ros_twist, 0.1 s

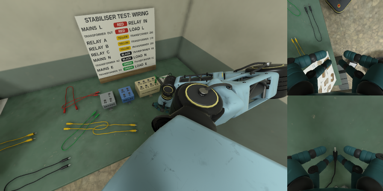R 186 -440 35, 0 0 -100, 98 20 0, 33, tips 19 -24 109, 19 24 109, -19 12 130, -19 -11 130. L 459 331 331, 0 0 -100, -67 74 0, 32, tips 19 24 109, 19 -24 109, -19 -17 131, -19 16 131. Base. Head -57 50. Camera 93 -65 618, 34 -54 -77, -84 -54 0

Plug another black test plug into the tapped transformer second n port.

right_twist: {linear: {x: 0.031, y: -0.099, z: 0.006}, angular: {x: 0.00, y: 0.00, z: -1.33}}
right_gripper: {position: 0.033}
right_thumb: {thumb_x: 0.000, thumb_y: 0.000, thumb_z: 0.000}
right_index: {index_x: 0.000, index_y: 0.000, index_z: 0.000}
right_middle: {middle_x: 0.000, middle_y: 0.000, middle_z: 0.000}
right_ring: {ring_x: 0.000, ring_y: 0.000, ring_z: 0.000}
left_twist: {linear: {x: 0.000, y: 0.000, z: 0.000}, angular: {x: 0.00, y: 0.00, z: 0.00}}
left_gripper: {position: 0.032}
left_thumb: {thumb_x: 0.000, thumb_y: 0.000, thumb_z: 0.000}
left_index: {index_x: 0.000, index_y: 0.000, index_z: 0.000}
left_middle: {middle_x: 0.000, middle_y: 0.000, middle_z: 0.000}
left_ring: {ring_x: 0.000, ring_y: 0.000, ring_z: 0.000}
cmd_vel: {linear: {x: 0.000, y: 0.000}, angular: {z: 0.00}}
head: {pan: 0.00, tilt: 0.00}
